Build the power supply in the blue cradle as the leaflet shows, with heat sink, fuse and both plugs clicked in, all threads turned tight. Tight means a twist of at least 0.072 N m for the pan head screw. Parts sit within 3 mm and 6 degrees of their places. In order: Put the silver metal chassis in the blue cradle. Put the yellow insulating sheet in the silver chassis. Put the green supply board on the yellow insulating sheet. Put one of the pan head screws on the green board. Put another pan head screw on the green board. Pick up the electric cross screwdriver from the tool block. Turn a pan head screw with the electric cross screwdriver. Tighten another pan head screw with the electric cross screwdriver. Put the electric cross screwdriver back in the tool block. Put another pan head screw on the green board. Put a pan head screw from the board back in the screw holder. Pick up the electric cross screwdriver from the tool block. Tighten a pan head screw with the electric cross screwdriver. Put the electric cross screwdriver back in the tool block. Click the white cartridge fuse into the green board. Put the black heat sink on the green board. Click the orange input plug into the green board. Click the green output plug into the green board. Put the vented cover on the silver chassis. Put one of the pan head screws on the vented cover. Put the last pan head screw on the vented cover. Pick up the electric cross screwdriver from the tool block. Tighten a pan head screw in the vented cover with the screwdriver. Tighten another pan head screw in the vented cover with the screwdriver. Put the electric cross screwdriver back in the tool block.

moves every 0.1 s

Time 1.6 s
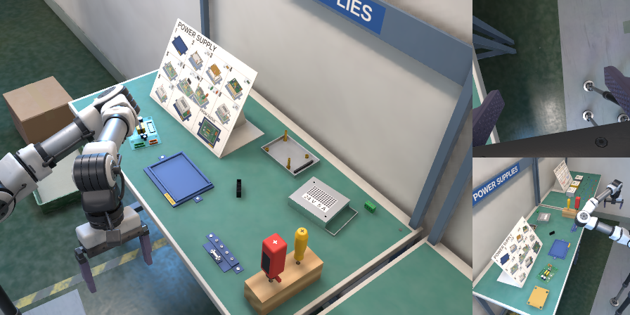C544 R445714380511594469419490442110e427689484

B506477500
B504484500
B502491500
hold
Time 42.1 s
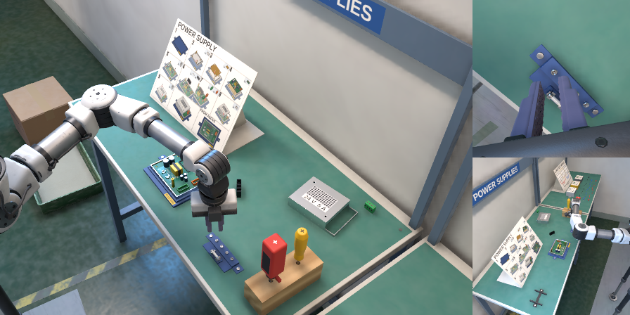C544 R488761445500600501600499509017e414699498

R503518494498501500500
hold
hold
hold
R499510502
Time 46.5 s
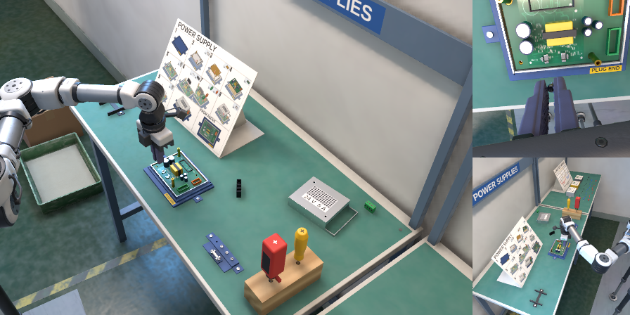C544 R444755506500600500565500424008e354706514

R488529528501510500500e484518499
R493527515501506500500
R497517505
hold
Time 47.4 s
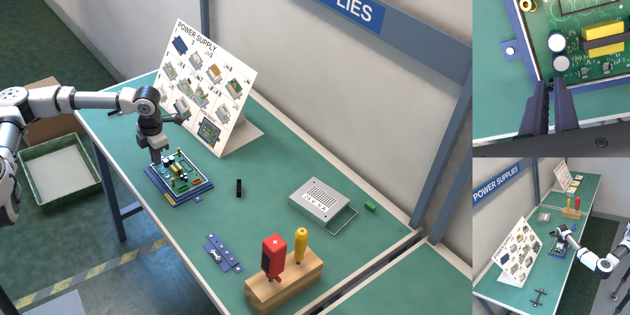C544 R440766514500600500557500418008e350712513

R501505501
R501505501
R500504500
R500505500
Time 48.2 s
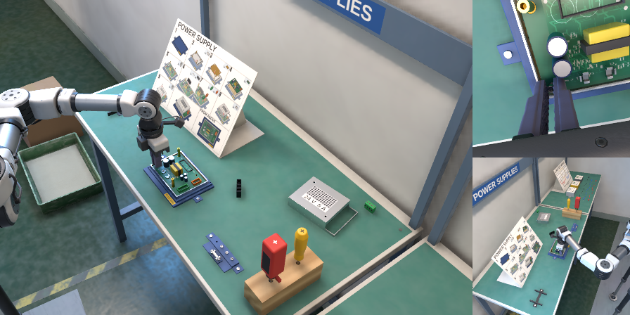C544 R441768514500600500557500418008e350713513

hold
hold
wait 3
R499501499500499499500
R499501500
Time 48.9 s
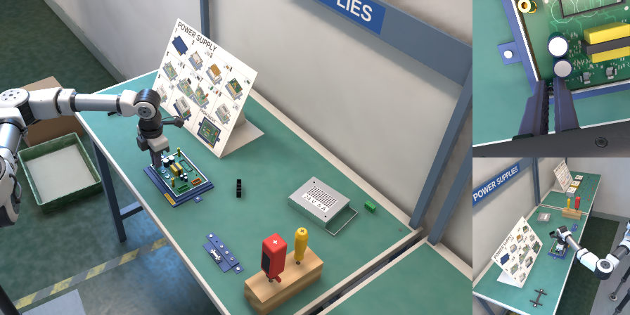C544 R440768514501600500558500418008e349713513

R500502501500500500500
hold
R502501500
R502501500
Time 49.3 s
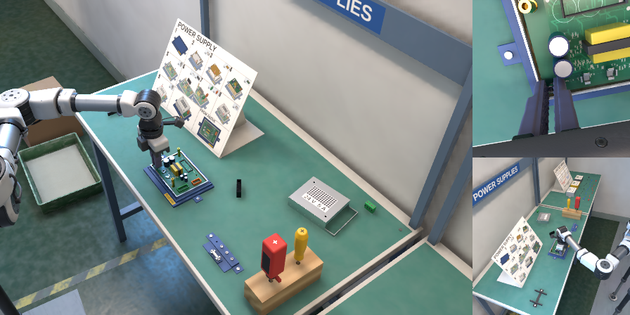C544 R441768514501600501557500418008e350713513

R501501499
R499501499
R499502500
hold
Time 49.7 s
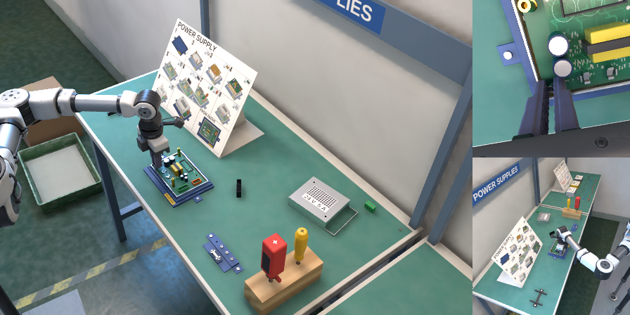C544 R441769514501600501557500418008e349713513

R500501501
hold
R501502500
hold
R500501500
hold
hold
R500502501
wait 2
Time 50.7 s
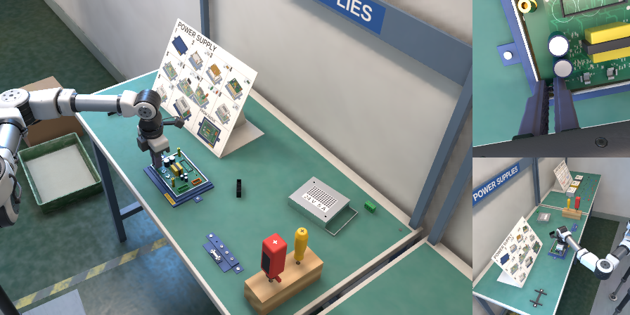C544 R441769514501600500557500418008e350713513

R500500500500500500510
R500500500500500500509
hold
hold
hold
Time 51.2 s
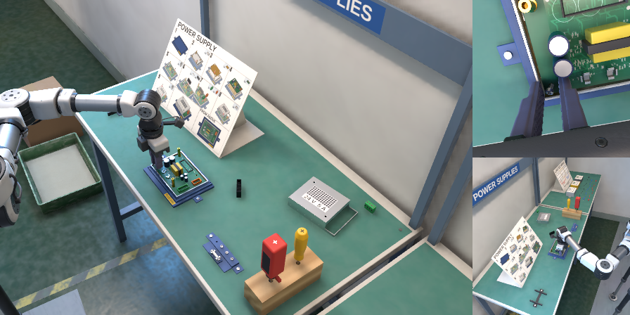C544 R441769514501600500557500418017e350713513

hold
R500494500
R500482500
R502470497502502499500
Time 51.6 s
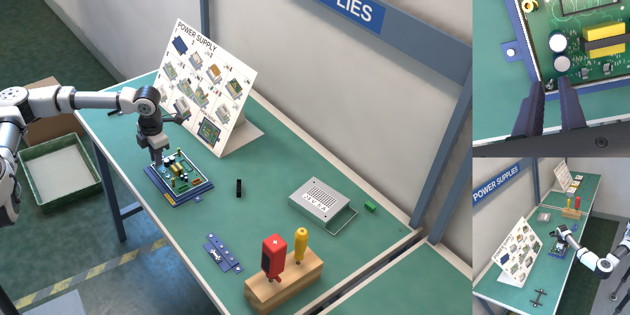C544 R441764514501600501557500418017e350712513

R505464491506505497500
R509464485509508495500
R512468481511511493500
R514472478512513491500
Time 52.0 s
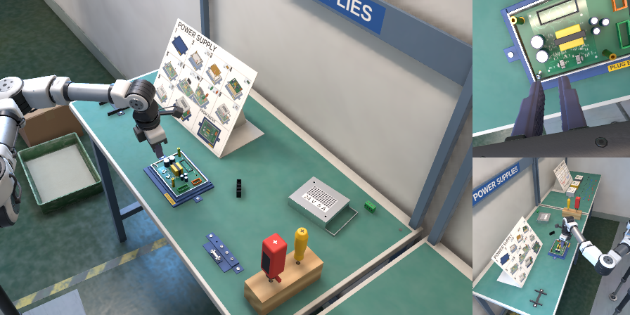C544 R445750508510599513547507412017e350704513

R515475477512513491500
R516477476512513490500
R516479475511513490500
R517481474510514491500
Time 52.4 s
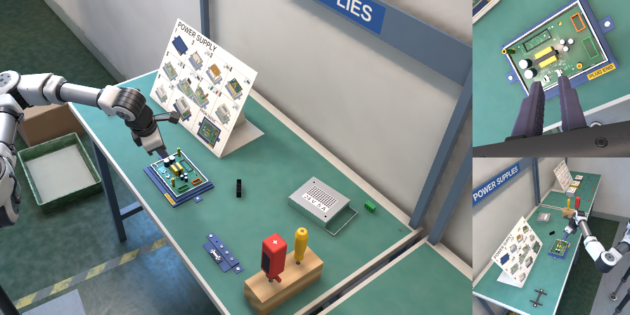C544 R451740498527593526531517407017e350699513

R518482473509515492500
R519485472508517493500e512498501
R519487471507517494500e515500501
R520490470506518496500
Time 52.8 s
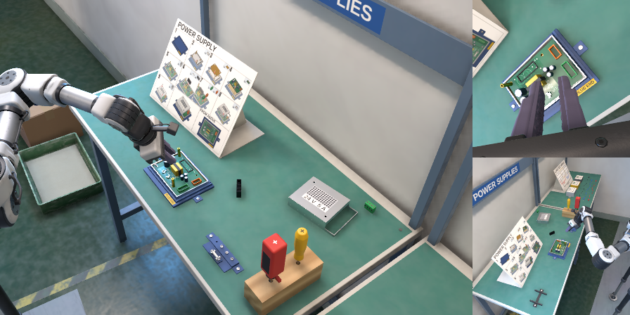C544 R459734486542586528511526404017e355697513

R520493471506518498500
R520496471505518500500
R520499471505518501500
R520502472504518503500
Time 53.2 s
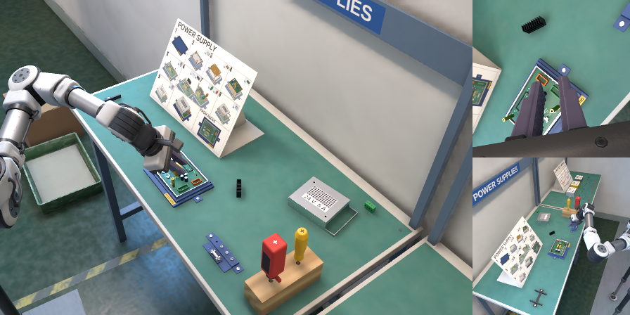C544 R467733474548584523486534407017e365695513

R520505472503518505500
R520509472501518507500
R520512471500517508500
R520514472499517509500
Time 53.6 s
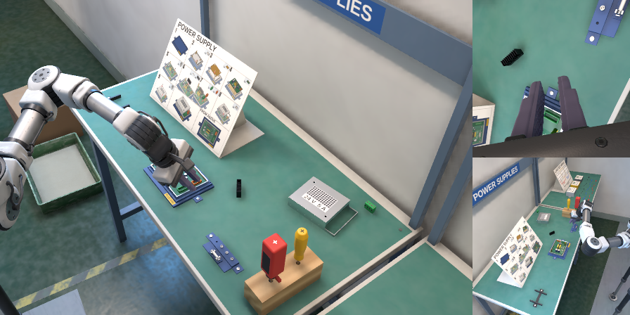C544 R476737462544589513460533414017e378694512

R519516473499516511500
R518519475498515512500
R517521476498514514500
R516522477498514515500
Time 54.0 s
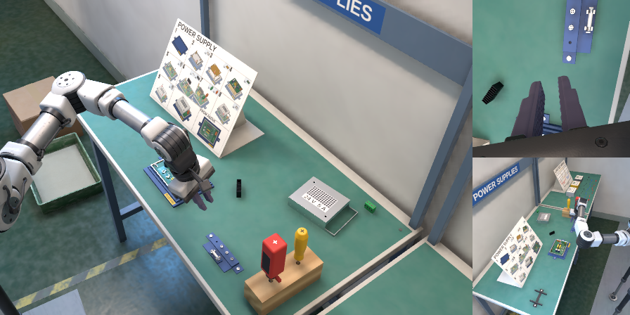C544 R483745452528596503437521425017e394695508

R516523478499513515500
R516526479500513515500
R516531480500513515500
R513533482500511513500
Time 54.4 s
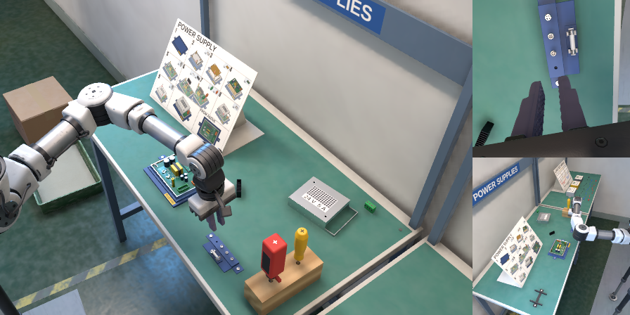C544 R490756443507600499422505438017e412699500

R509533488501508509500
R505524494501504504500
R502512498
R500503499500500500500
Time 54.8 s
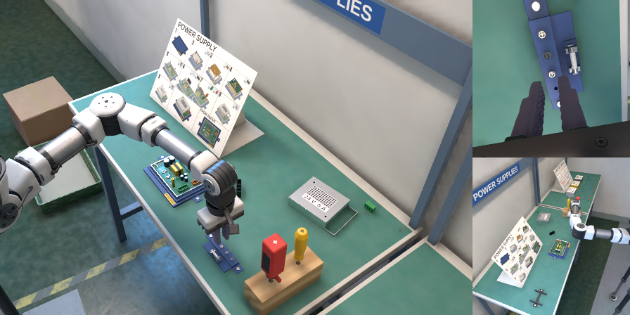C544 R492765441501600500418500442017e419704495

hold
hold
R500508499
R500517498
R500519498500501500500
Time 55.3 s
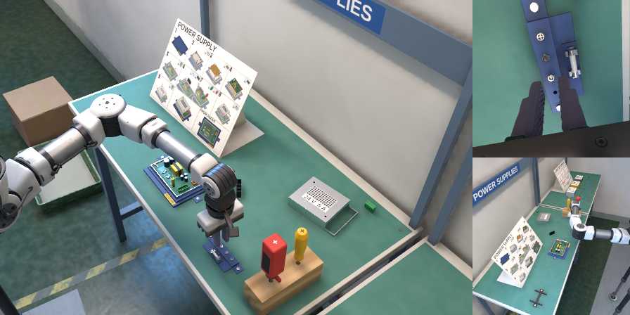C544 R491768440501600500418500442017e419705495

R500515499
R500508500
hold
hold
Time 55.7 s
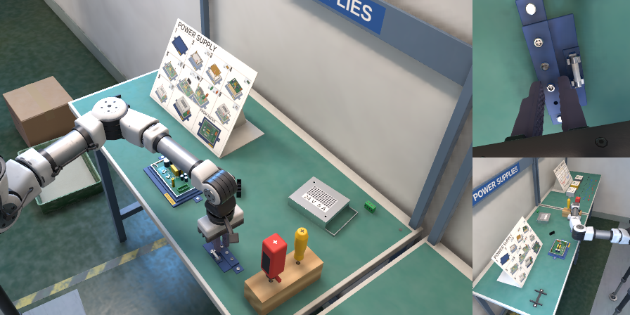C544 R492772440501600500418500443017e419707495

R500500500500500500483
hold
hold
hold
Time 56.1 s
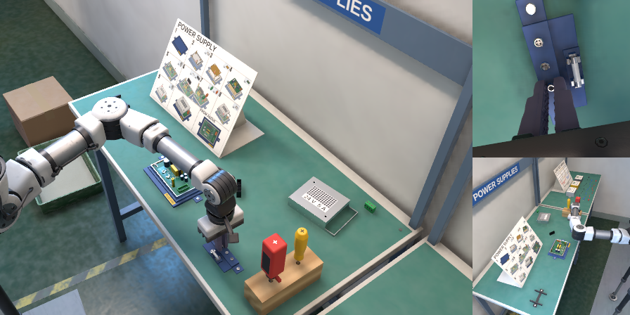C544 R492772440501600500418500443008e419707495

R500499500
R500494500
R500489500
R500486500
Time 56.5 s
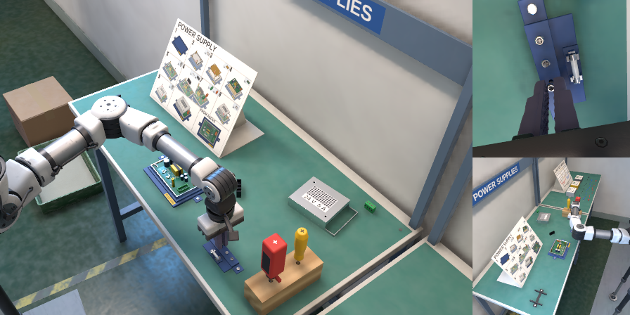C544 R492769440501600500418501443008e419706495

R500488500
R500493500
hold
hold
hold
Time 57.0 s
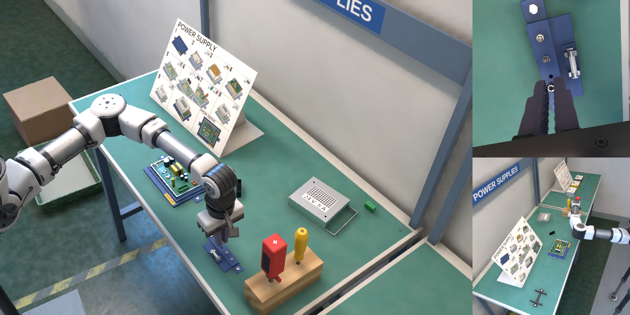C544 R492767440501600500418500443008e419704495

R499488504
R497477511
R492475526e481492513
R487484539
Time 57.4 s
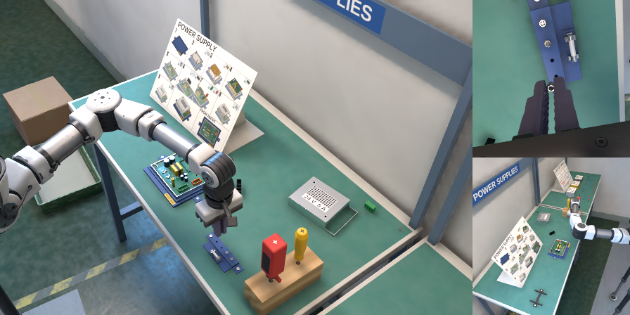C544 R490759445501600500418501443008e416701497

R485492547
R484497549500499501500
R484499550
R484499550
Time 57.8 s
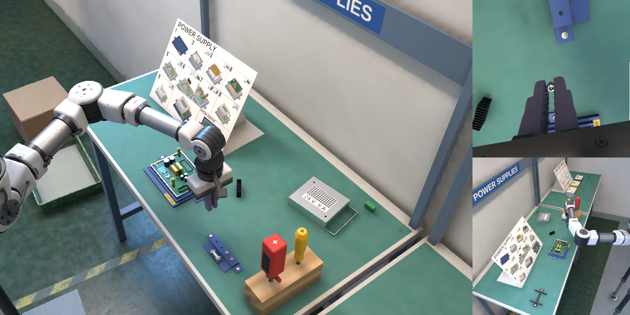C544 R484757465500600500418500442008e402701505

R484499550
R485499550
R485499550
R485500550
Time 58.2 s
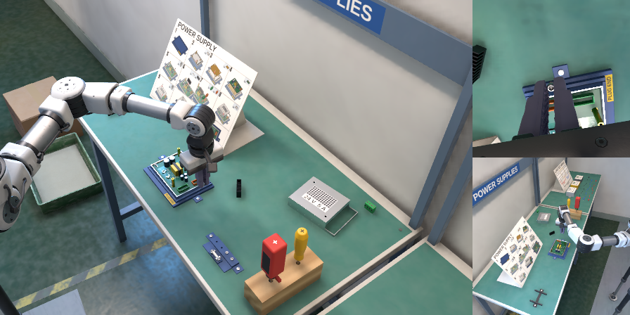C544 R477757485500600500418500442008e390701510

R485505549
R486511545
R490519531500501499500
R495523516
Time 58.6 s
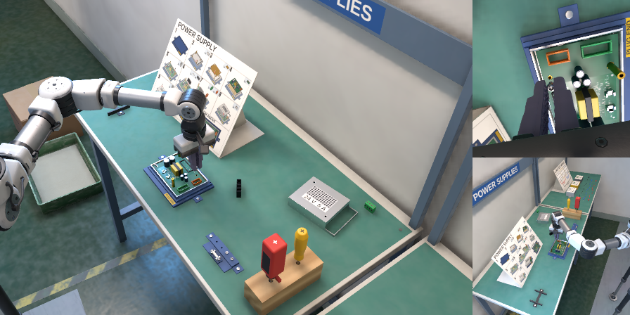C544 R472761503500600499418500443008e381704512

R498516505
R500506501
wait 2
R500500500
hold
R500502500
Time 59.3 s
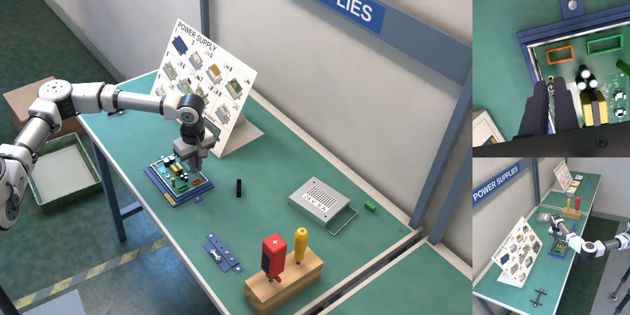C544 R471765505501600500418501443008e380706513

R501504500
R501505500
R500505500
R500504500
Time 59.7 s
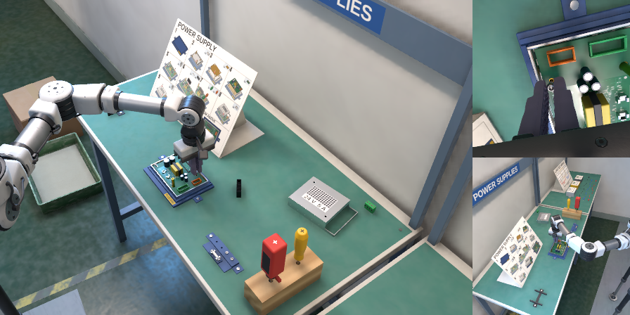C544 R471767505501600500418501443008e380707513

R500504500
R500505500
R500505500
hold
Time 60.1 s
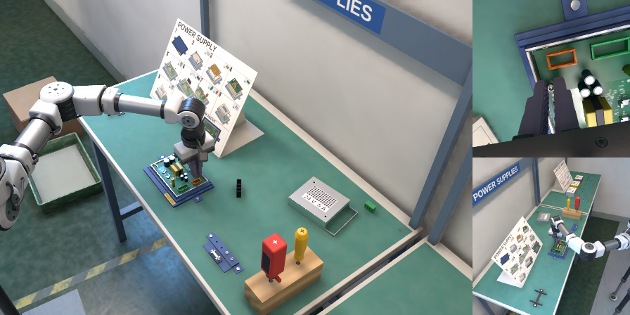C544 R471769505501600500418501443008e380708513

hold
R500501500500500500510
R500501500500500500509
hold
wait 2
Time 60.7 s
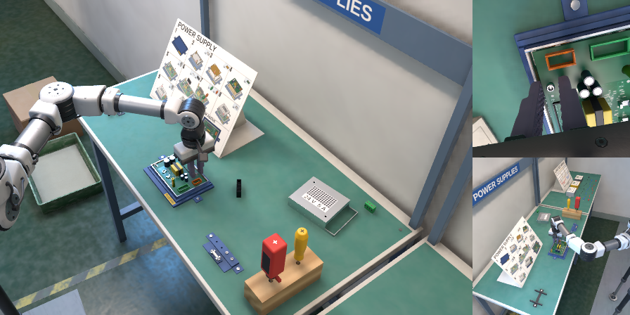C544 R471769505501600500418501443017e380708513

hold
R500498500
R500488500
R501475498
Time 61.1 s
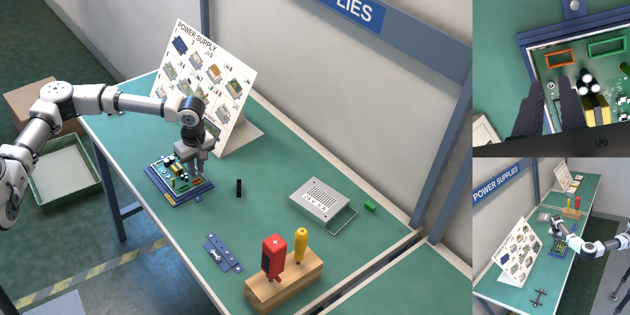C544 R471766505501600500418501443017e380707513

R505466492502500497500e501486499
R510464485503500493500
R516464476505499488500
R521464469506499484500
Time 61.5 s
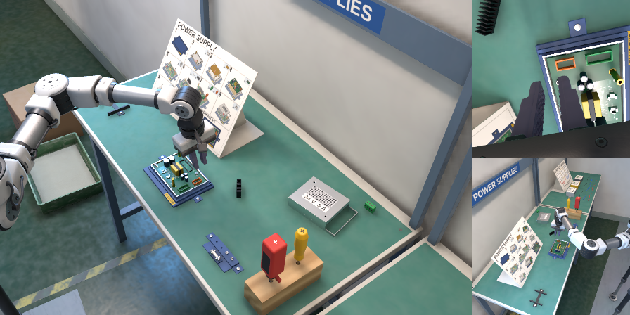C544 R476751497513599505419514443017e380701512

R525466463507500482500
R526469461507500482500
R526471459506500482500
R527471457504501483540
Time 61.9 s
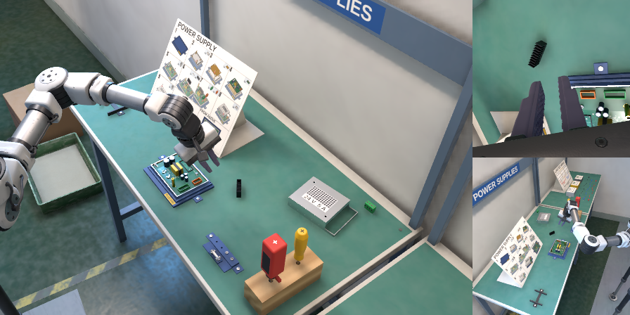C544 R487738481538592514426539445017e382695511

R527474455502501486540e523493493
R527476454501501489540e529492490
R526479453499501492540e533491487
R526480452497501494534e535492485
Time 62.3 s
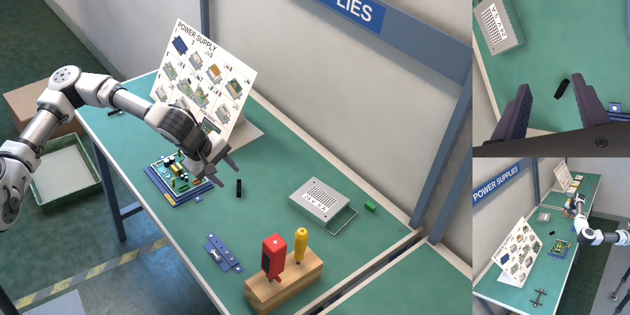C544 R498728462551585514432549446051e394691507

R525482451496501497500
R524484450495501501500
R524483450495501505500
R523482451495501508500
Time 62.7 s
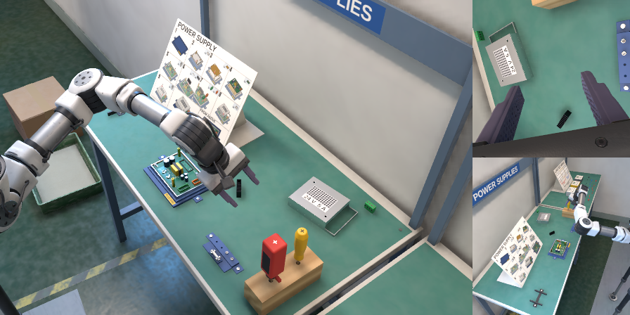C544 R508721441548587508429544444064e411687498

R522481451496501512500
R520481452496501515500
R518481454497501517500
R517482457498501519500
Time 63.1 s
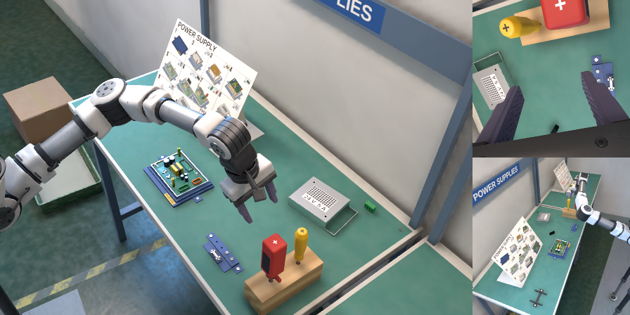C544 R516714422527596502421524443064e430681479

R516486458498500519500
R515491460498500519500
R511503469499500515500
R508513479499500510500
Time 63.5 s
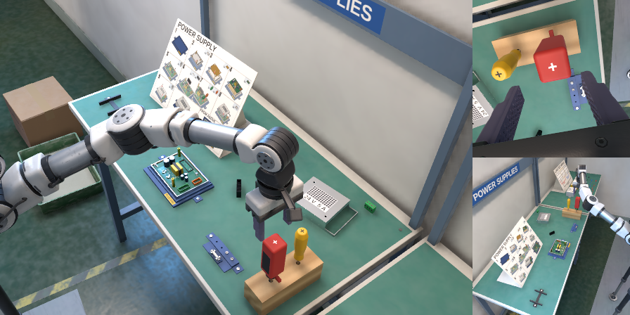C544 R521712407503600500418502443064e444679452

R504513491
R502506498500500501500
hold
hold
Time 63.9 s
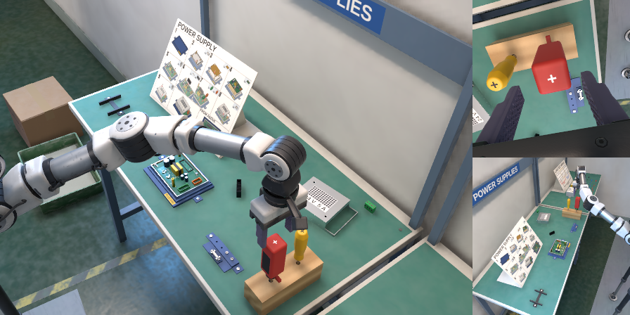C544 R522715406500600500418500443064e446681448

R500513500
R500526499500499500500
R500533500
R500530500500499500500
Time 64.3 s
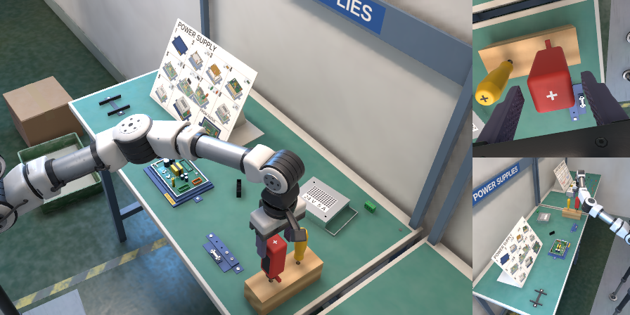C544 R522725405500600500418500443064e446685451

R499524500
R500517500
R500509500
R500503500
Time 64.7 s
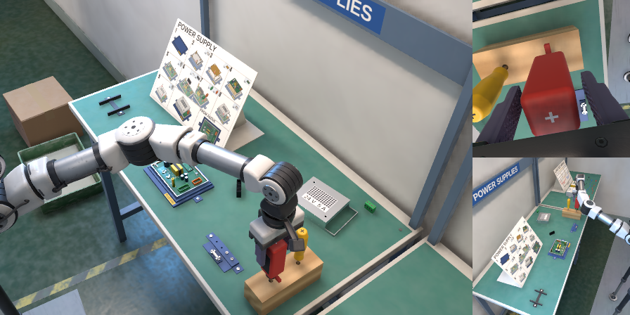C544 R522731405500600500418500442064e447689453

hold
R500500500500500500460
R500500500500500500460
R500500500500500500460
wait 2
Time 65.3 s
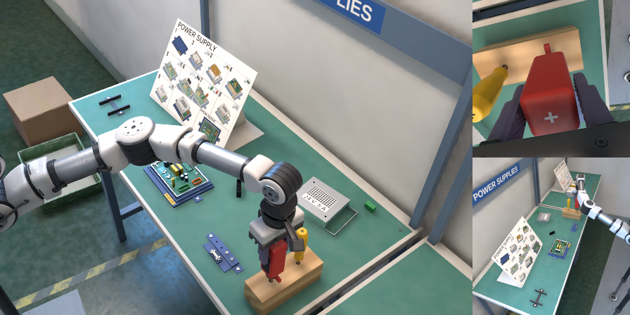C544 R522731405500600500418500442042e447689453

R500500500500500500460
R500500500500500500490
R500500500500500500490
R500499500500500500490
R500493500
R500485500
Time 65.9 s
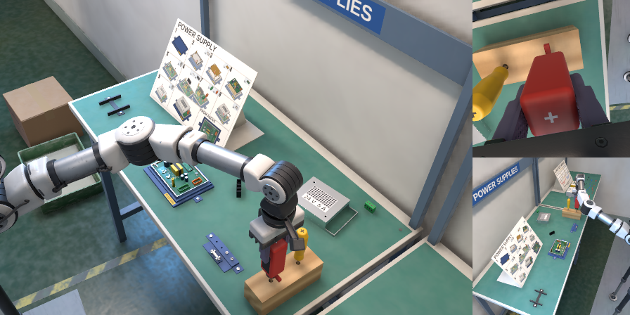C544 R522729405500600500418500442042e447688453

R500477500
R500472500
R500468500
R500465500
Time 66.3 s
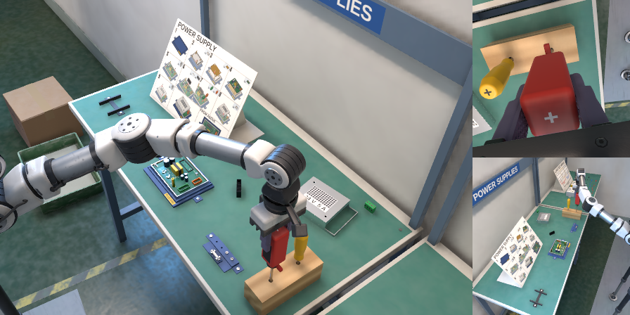C544 R522718405500600500418500442042e446684450

R500468500
R500474499
R500485499
hold
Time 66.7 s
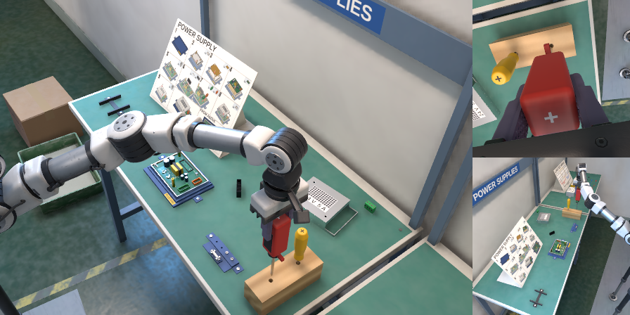C544 R522709405500600500418500442042e446679446

hold
hold
R495488507500498500500
R488478516500496500500
R478478529500492500500
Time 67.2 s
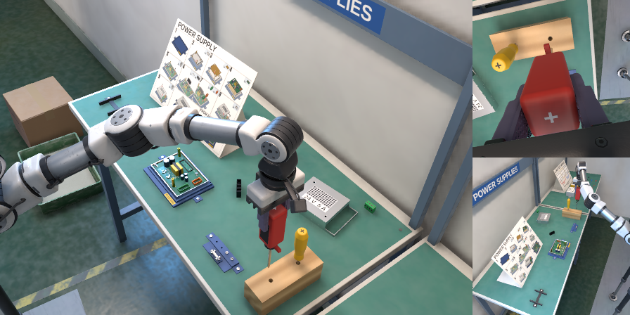C544 R519704409500600500421500439042e444676448

R470488539500488500500
R467497546500486500500e474500556
R465501547500487500500
R465503546500486501500
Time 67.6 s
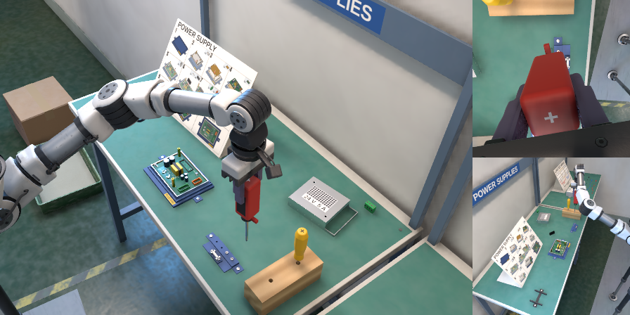C544 R505703428501600500433501426042e434675470

R465504545500486501500
R465504546499485501500
R465504546499485501500
R465504546500484501500
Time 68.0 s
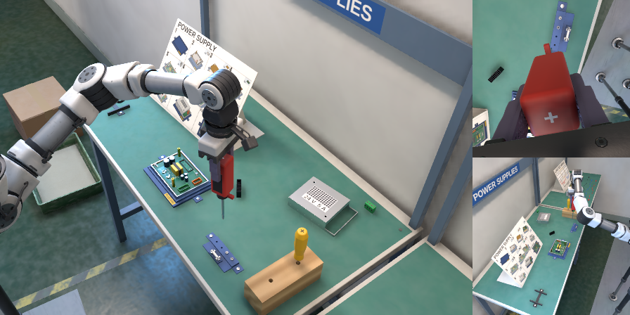C544 R491705446500600500451500413042e419676487

R466504545500484500500
R466504546500483500500
R466504546500483501500
R466504546500483501500
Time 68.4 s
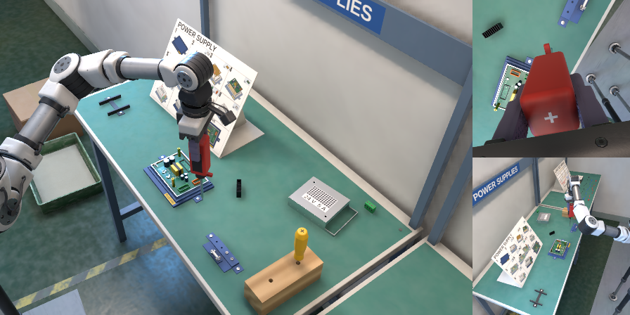C544 R477707465500600500473500404042e401677500

R466504545500484500500
R465504545500484500500
R465503545500485501500
R466503545500485501500e455500509
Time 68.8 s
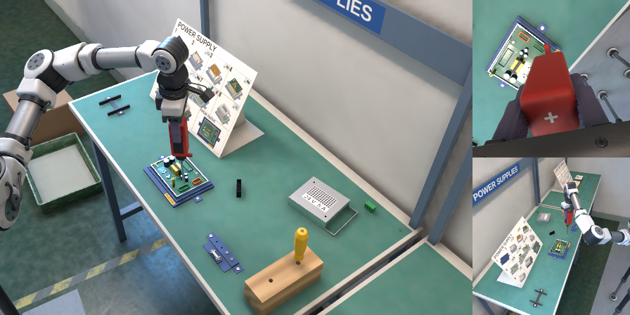C544 R463709484500600500495500400042e382679507

R466503545500486500500e453494505
R466504546500487500500e455496503
R466505545500487500500
R467511544500487500500
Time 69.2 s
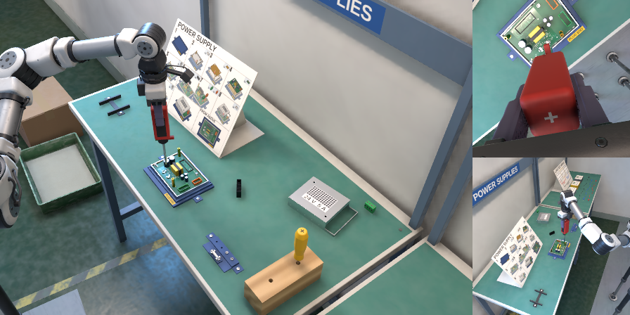C544 R449712502501600499514499401042e364679509

R470515541500488500500
R477521531500491500500
R486522519501495500500
R494515507501498500500
